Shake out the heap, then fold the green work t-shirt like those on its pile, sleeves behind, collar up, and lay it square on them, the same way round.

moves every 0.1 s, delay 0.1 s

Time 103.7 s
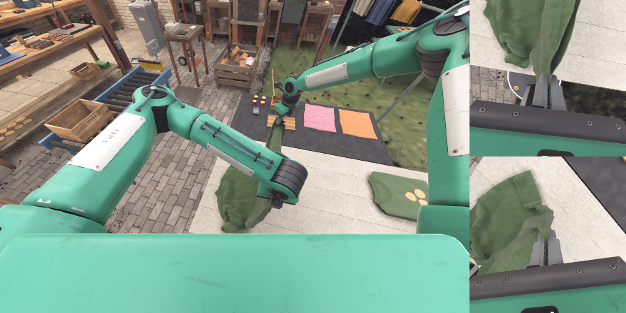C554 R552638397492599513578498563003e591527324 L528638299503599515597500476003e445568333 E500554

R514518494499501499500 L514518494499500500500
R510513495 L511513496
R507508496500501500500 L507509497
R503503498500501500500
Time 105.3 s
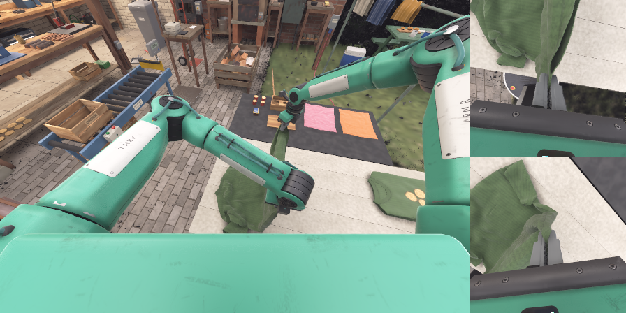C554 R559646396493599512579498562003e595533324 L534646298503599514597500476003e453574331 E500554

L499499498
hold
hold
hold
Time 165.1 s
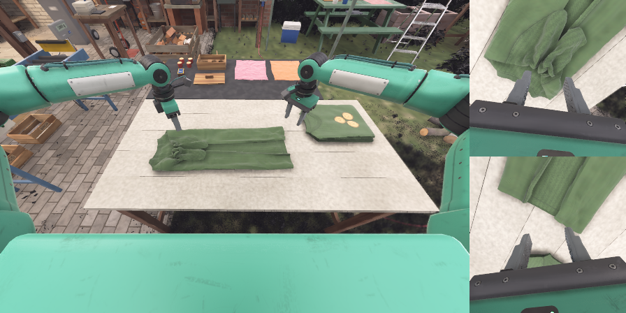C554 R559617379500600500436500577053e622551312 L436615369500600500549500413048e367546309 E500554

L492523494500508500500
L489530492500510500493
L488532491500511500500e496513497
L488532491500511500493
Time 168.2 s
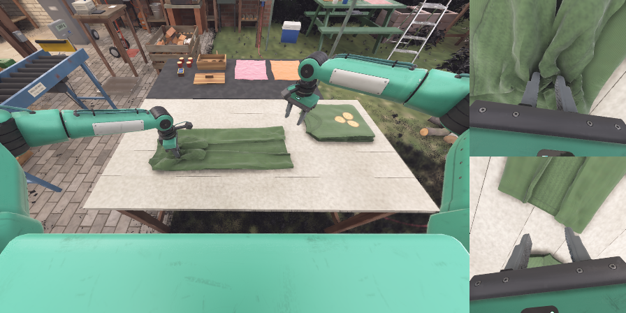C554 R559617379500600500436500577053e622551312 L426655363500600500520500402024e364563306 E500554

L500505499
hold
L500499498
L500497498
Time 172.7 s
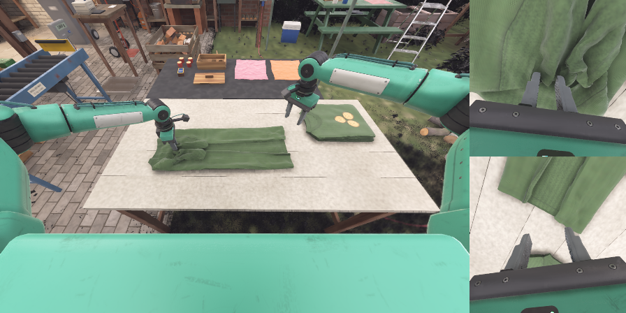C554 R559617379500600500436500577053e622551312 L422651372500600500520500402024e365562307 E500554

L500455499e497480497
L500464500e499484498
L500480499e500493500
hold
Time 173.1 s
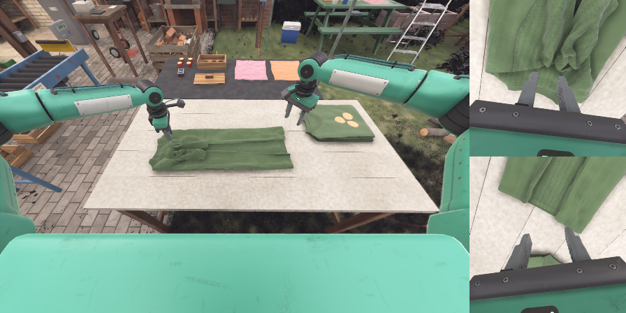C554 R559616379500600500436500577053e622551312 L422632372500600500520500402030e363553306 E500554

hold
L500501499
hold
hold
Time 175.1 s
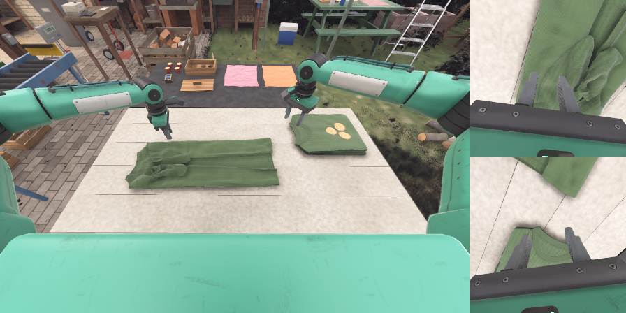C554 R559618379500600499436500577053e622552312 L422632372500600500520500402030e363554305 E500554

hold
hold
hold
R499501500500491500500 L509499496500497500503
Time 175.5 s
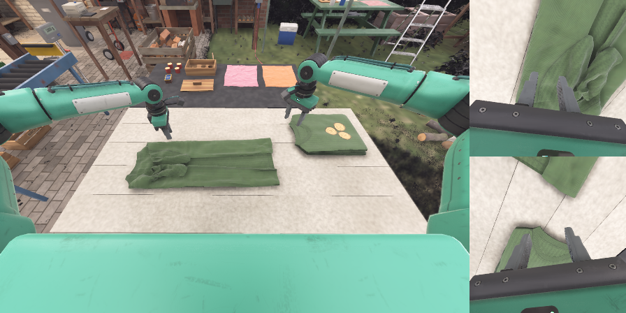C554 R559618379500600500436500577053e622552312 L422632372500600500520500402030e363554305 E500554

R497503500500481500500 L520498491500493500506
R496504500500470500500 L531497486500490500500
R495505500500462500500 L539496482500487500505
R494506500500459500500e493503506 L543496481500486500500e517496515
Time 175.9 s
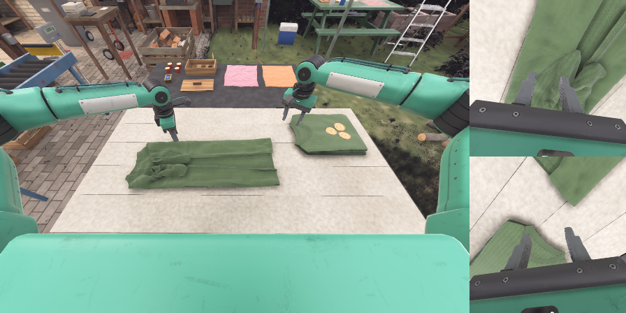C554 R558620379500600500413500550053e622553313 L432632368500600500531500405041e365554307 E500554

R493506501500458500503e492502506 L543496481500486500504e520495517
R493505501500458500500e492504506 L542496481500485500500e521497517
R494506501500458500500e493506506 L542496481500485500505
R493506501500458500500e493505505 L542496481500486499500
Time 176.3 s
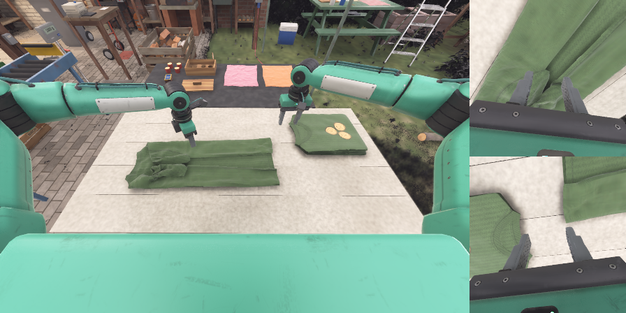C554 R555623380500600500401500488056e619555314 L451631360499600500552500415050e373553314 E500554

R493506500500458500500e492504506 L543496481500486499504
R493506500499458500500e493506505 L542497481500485500500
R494505501500458500500e493504505 L542495482500485500505
R494506501500459500500e493505505 L542497481500486499500
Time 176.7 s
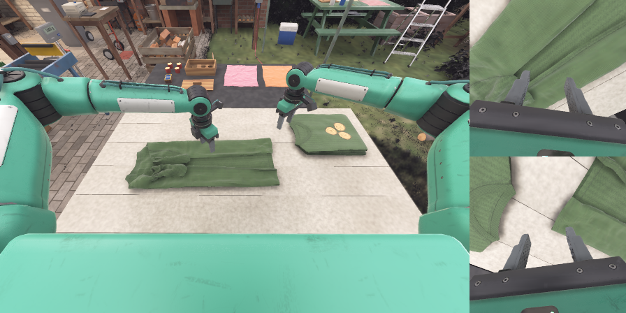C554 R552626381500600499428500431056e617556316 L470629352499600500570500428059e384552321 E500554

R493505501500458500500e492504506 L542498482500486499500
R493505500500458500500e492504506 L542500484500486500500
R493506500500458500503e493505505 L543503485500485500500
R493506501500458500500 L543505486500485499500
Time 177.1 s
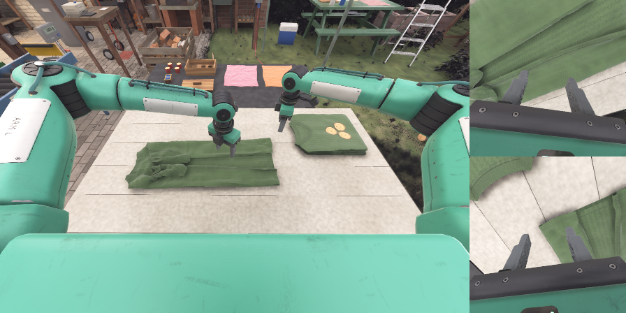C554 R549628382500600500483500401056e614557318 L488629345499600500583500445059e399551328 E500554

R493505501500458500500 L543505487500486499500
R493505501500459500500e493504504 L543506487500486500500
R493506500500458500500e493503504 L543507487500486500500
R493506500500458500500e493503504 L543507487501486499500
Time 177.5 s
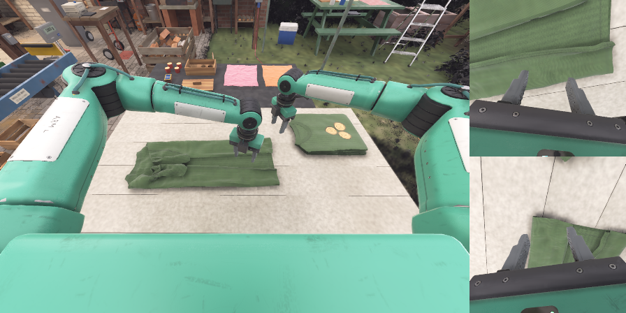C554 R546632383500600500545500411059e612560319 L508632340499600499594501465059e416555333 E500554

R493507500500458500500e493505504 L543507487501486499500
R492505501500458500500e491506505 L543506488500486499500
R492504501500459500500e490505506 L542506488500486499500
R494505501500463500500e493504504 L537506489500487500500
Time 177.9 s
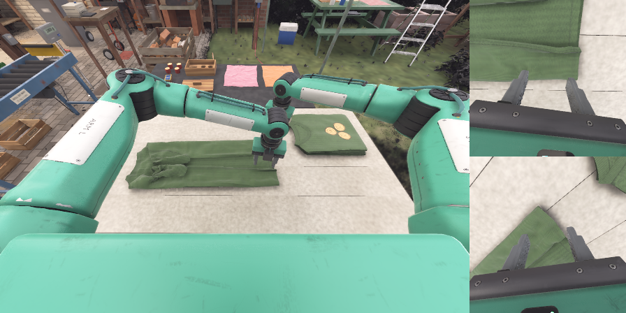C554 R543635383500600499590500456059e609562321 L527636335500600500599500486059e435559335 E500554

R494505501500468500500e494504503 L532505490500489500500
R495501500500476500500 L524502493500492499500
R496501499500483500500 L516502494500494499500
R497501499500491500500 L507501496
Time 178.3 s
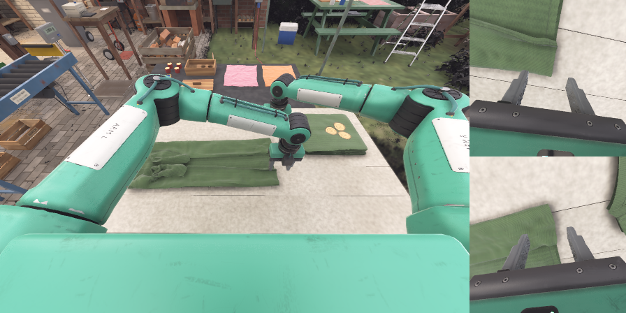C554 R541637384500600499600500498059e607562322 L540638332500600499600500501059e449561333 E500554

L502499499
hold
L499499499
hold
hold
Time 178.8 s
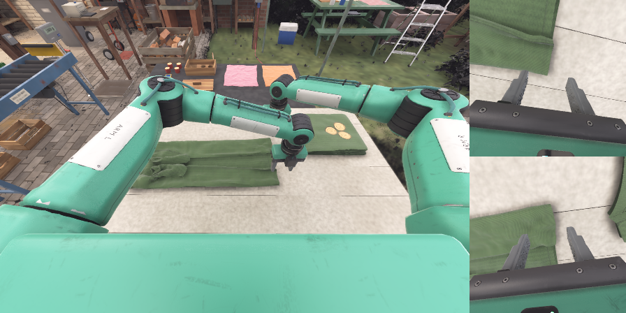C554 R541637384500600499600500503059e607563322 L541638331500600500600500503059e452562333 E500554

hold
R499498499 L498499499
hold
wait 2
R499504498500500501500 L498504498501500501500
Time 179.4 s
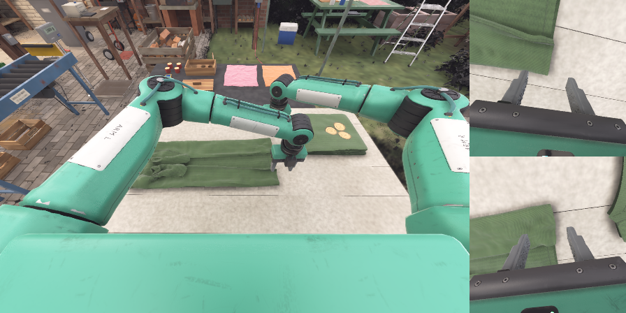C554 R541637384500600499600500503059e607562322 L541638331500600500600500503059e452562333 E500554

R499511498 L497510498501500502500
R498518497501500502500 L496517498500500502500
R497523497501500503500 L494521498500500503500e505509498
R497525497500500504500 L493523498500500504500e505508498
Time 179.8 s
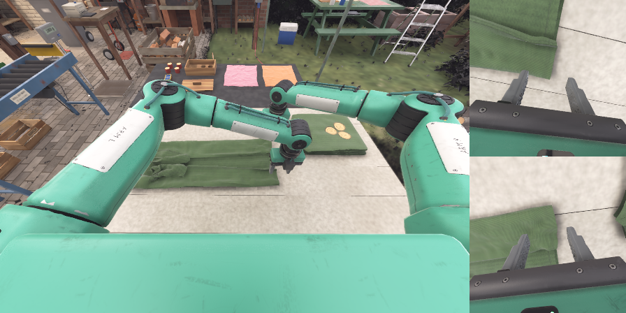C554 R540643383497600500600503503059e607565322 L540644331497600500600503503059e452564333 E500554

R497524497500500504500 L494523498500500503500
R498522497500500503500 L495521498500500503500
R498518497501500503500 L496517499501500503500
R498514497 L496513498
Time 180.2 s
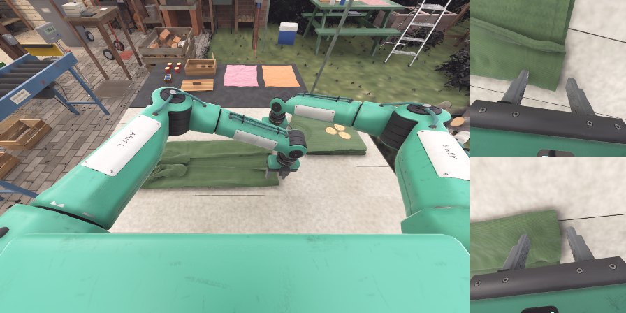C554 R540654383492600500600508503059e607572321 L538654331492600500600508503059e455569332 E500554

R499509498500500501500 L497508498500500501500
R498504498
L499501499
hold
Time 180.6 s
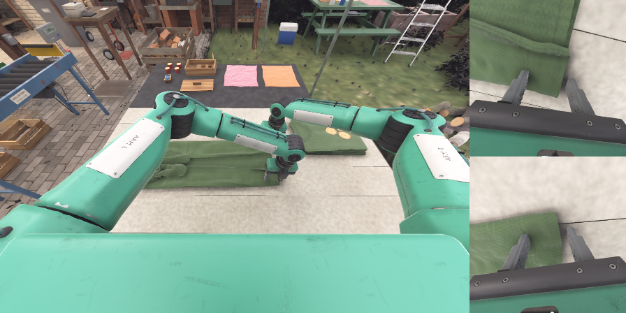C554 R539658382490600500599510503059e608575320 L537657330490599500599510503059e456571331 E500554

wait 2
R499500499 L499500499
R499501500 L499501499
R499501499 L499501499
R499501499 L499501499
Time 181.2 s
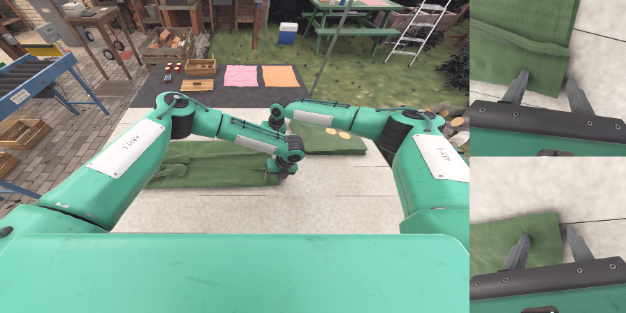C554 R539658382490600500599510503059e607575320 L537658330490599500599510503059e456571331 E500554

R499502499 L499501499
R499502499 L499502499
R499501499 L499502500
R499501499 L499501500
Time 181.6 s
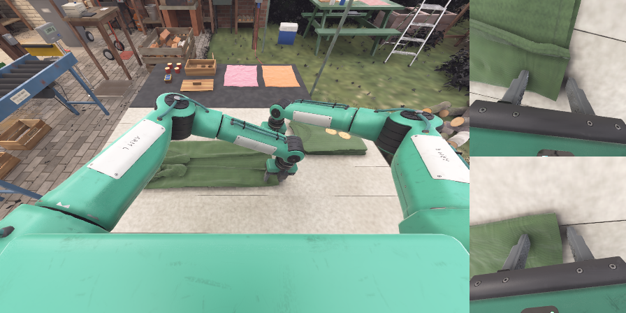C554 R539659382490600500599510503059e607576320 L537659330490599500599510503059e456572331 E500554

R499501499 L499501499
R499501499
R499502499
hold
hold
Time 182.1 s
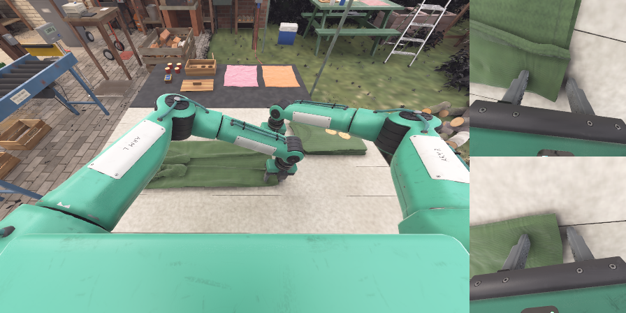C554 R539660383491600500600509503059e607576320 L537660331490600500599510503059e456573331 E500554

hold
L498502499
R499501499500500501496 L498502499500500501495
L499501499
hold
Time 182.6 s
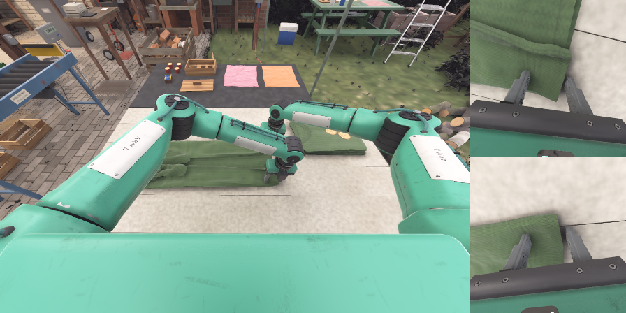C554 R539660383491600500600509503055e607577321 L537660331490600500599510503054e456573331 E500554

L498501499
R498502499500500501494 L498501499500500500495
R497501499 L497501499
R497501499500500500493 L496501499501500500492
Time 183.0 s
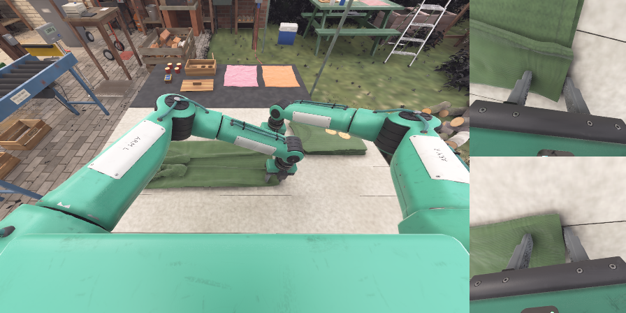C554 R539660383490600500599510503049e607577320 L537660331491600500600509503049e456573331 E500554

R496501499
R496501499501500500494 L495501500500500501495
R496501499
R497500499500500501494 L496501500500500501493
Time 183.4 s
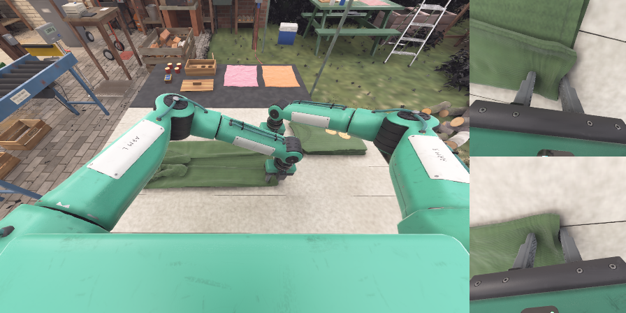C554 R538660383491600500600509503037e606577321 L536660331490600501599510503037e455573332 E500554

R497501499 L496501499
R498501499500500500495 L496501499500500500495
R497501499 L496501499
R498502499500500499494 L497501500500500500493
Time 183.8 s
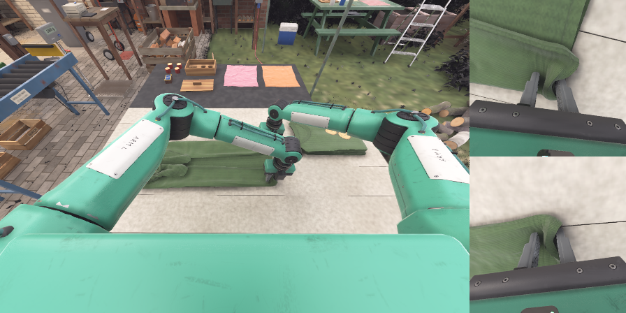C554 R537660383490599500599510503026e606577321 L535660331490599501599510503026e455572332 E500554

R498501499 L497501500
R498502499500500500494 L497502499500500499494
R497502499 L497501499
R497501499500500500493 L497501499500500500494
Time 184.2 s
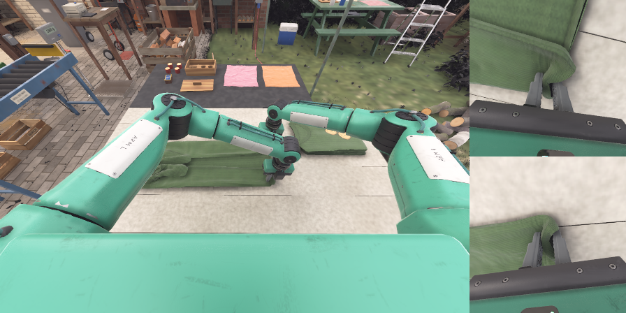C554 R537660383490599500599510503017e605577321 L534660331490600501599510503016e454572332 E500554

L497502500
R497502499500500499494 L497502500500500500494
R497502499500500499494 L496501499500500500494
R497502499
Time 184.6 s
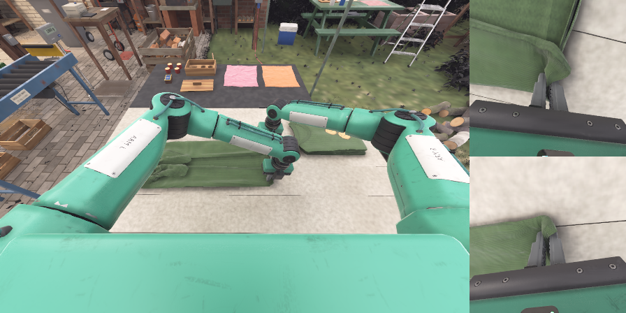C554 R536660383490600500599510503007e605577322 L533659331490599501599510503006e453572332 E500554

R497502499 L497502499
R497502499 L496501499
R497502499 L496501499500500500490
hold
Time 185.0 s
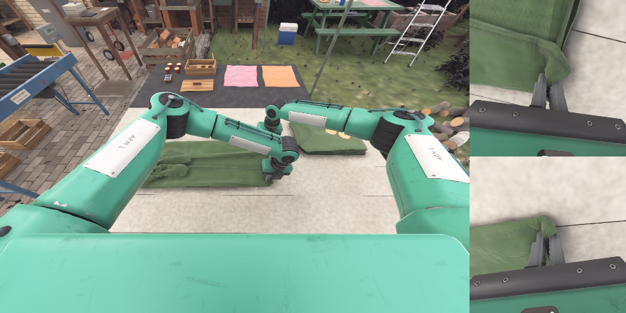C554 R535659383490600500599510503006e604577322 L532659331490599501599510503005e452572332 E500554

R499501498500500500490
hold
hold
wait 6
R499495499 L497495499500500499500
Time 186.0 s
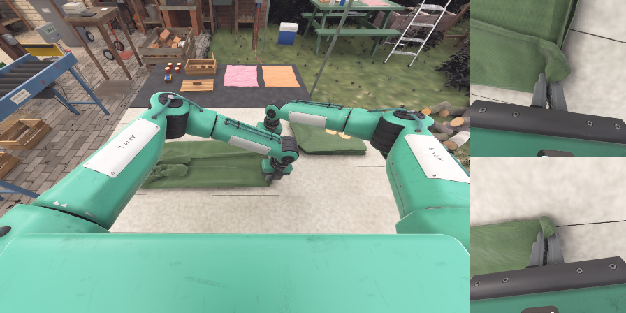C554 R535659383490599500599510503005e604577322 L532659331490599501599510503004e452572332 E500554

R497488499500500499500 L496488499
R495478499500500498500 L495479499500500498500
R494471499500501497500 L495472498500500498500
R493469499500501497500 L493469499500500497500
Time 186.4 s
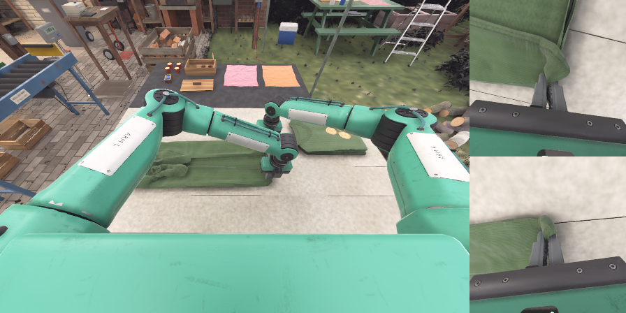C554 R533655382491600500600509503004e604575322 L531655331491600501600509503004e449569333 E500554

R491470498500500497500 L491470499e485484503
R489471498500500497500 L489471499499501498500e482481503
R488471499500501497500e489485507 L488472498499501497500
R487472498500501497500e488483507 L488472499500500497500
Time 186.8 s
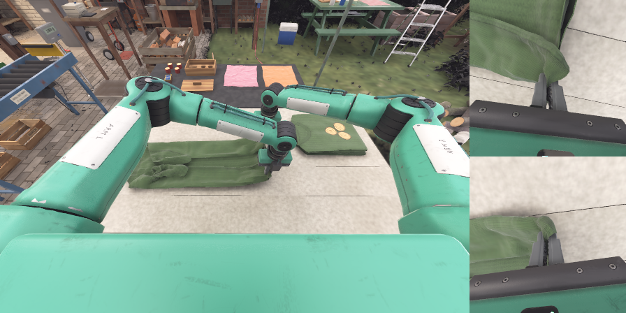C554 R530641382495600500600505502004e602568324 L528641330495600500600505502004e442561334 E500554

R486471498500500497500 L487472499500500497500
R485474498500500497500 L484475498500501497500
R484474499500501497500 L483474499500501497500
R482475498500501497500 L482475499500500497500
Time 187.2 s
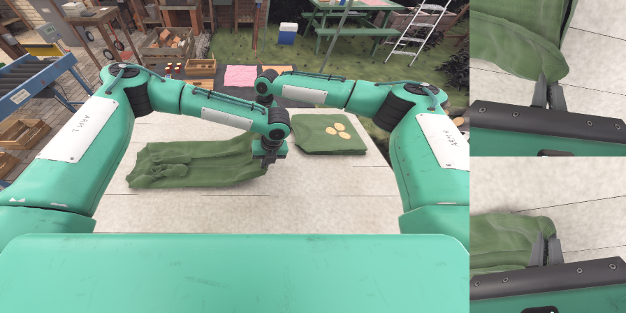C554 R524630382500600500600500501004e597561327 L522630330500600501600500501004e433554335 E500554

R481476498500500497500 L481476499500500497500
R480477498500500497500 L480477498
R479478498500501497500e477486507 L479478498500501498500
R478479498500501497500 L477480498499501497500
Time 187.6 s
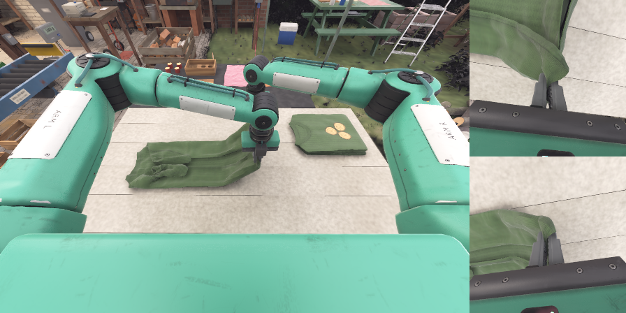C554 R516619382504600500600496501004e590556330 L514619330504600501600496501004e422549334 E500554

R477481498500500497500 L476481498499500497500
R478483498500500497500 L478484499500500497500
R481486498500501497500 L482487499
R486490498 L486490499500501499500
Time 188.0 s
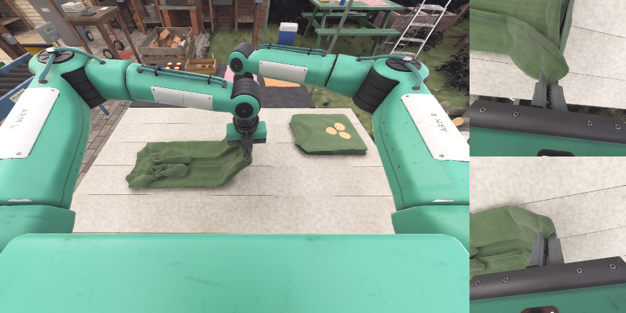C554 R507611381508600500600492500004e580550332 L505611329508600500600492501004e409546331 E500554

R491493498 L491493499500500499500
R496496499 L496496499500500499500e494498498
R499498499 Le497497499
hold
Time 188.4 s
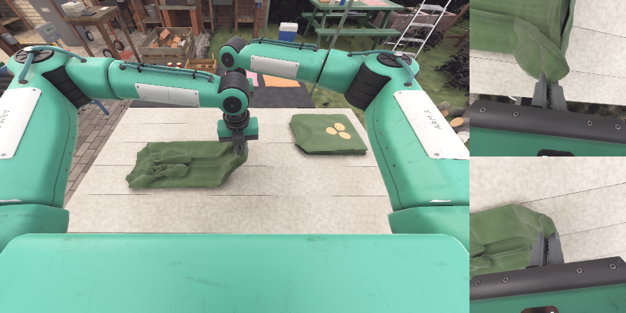C554 R502608381510600499600490499004e576549333 L500608329510599500599490500004e403545329 E500554

hold
hold
R500499498500500499500
hold
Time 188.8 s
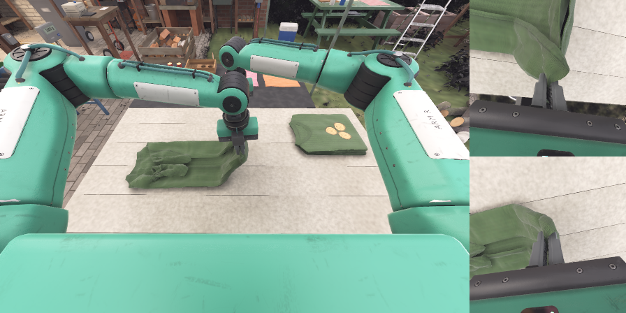C554 R502608381510600499600490500004e576549333 L500608329510599500599490500004e403544329 E500554

L501499499
hold
hold
hold
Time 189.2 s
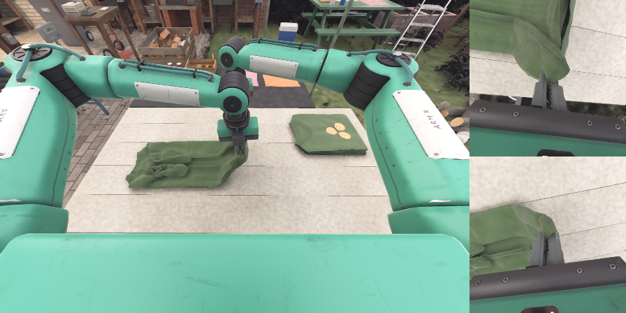C554 R502608381510599499599490500004e575549333 L500608329510599500599490500004e403544329 E500554

hold
B500503500
B500511500
B499523500
B499535500
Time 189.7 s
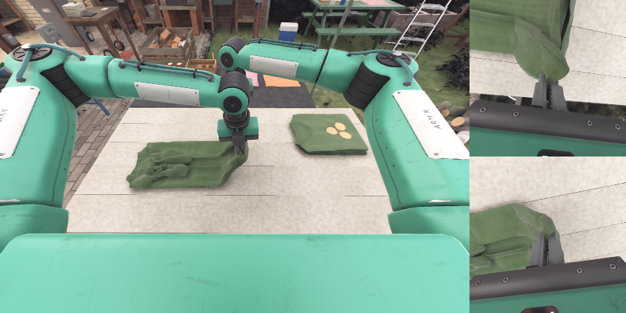C554 R502608381510600499600490500004e574549333 L500608329510600500600490500004e402544329 E500554

B499545500
B499553501
B498558501
B498562501
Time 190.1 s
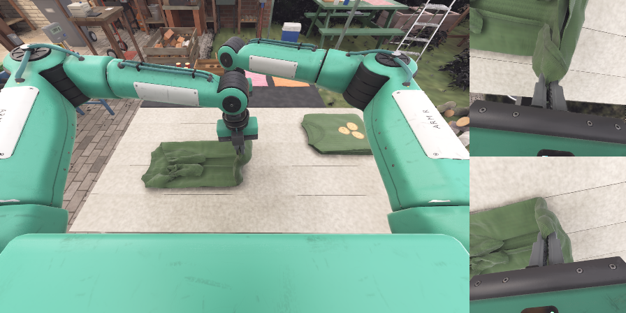C554 R502608381510599499599490500004e575549333 L500608329510599500599490500004e403544329 E500554

B498563500
R500499499 B498562501
B498559501
B498553501
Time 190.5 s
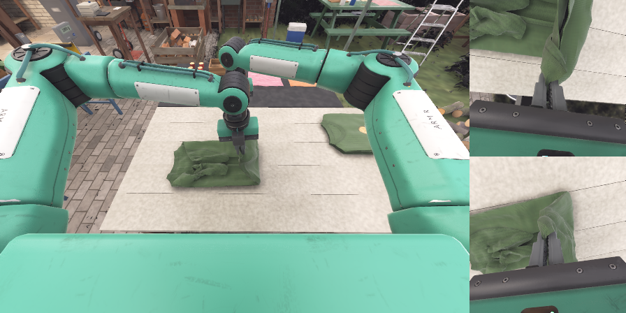C554 R502608381510599499599490500004e576549333 L501608329510599500599490500004e404544329 E500554

B499545500
B499535500
B499524500
B500512501
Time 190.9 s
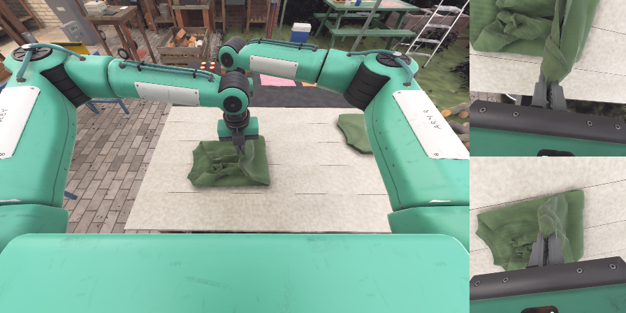C554 R503608381511599499599489500004e577549333 L501608329511599500599489500004e405544329 E500554

hold
hold
hold
hold
